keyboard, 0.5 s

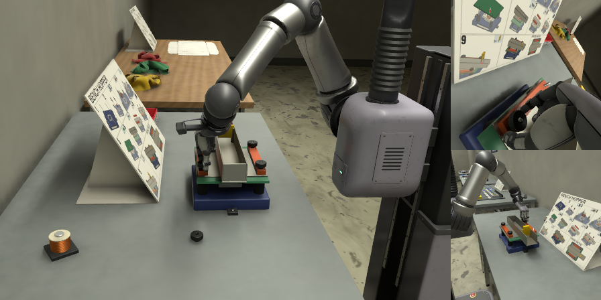R -36 413 924, 0 100 0, -28 0 96, 20, tips 13 17 104, 13 62 105, 5 36 62, -8 34 55. Base. Camera 522, 1 38 92, 100 -4 0

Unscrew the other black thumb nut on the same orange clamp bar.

> d1 w2 q35 x9 thumb 0 2 0 index 0 -4 1
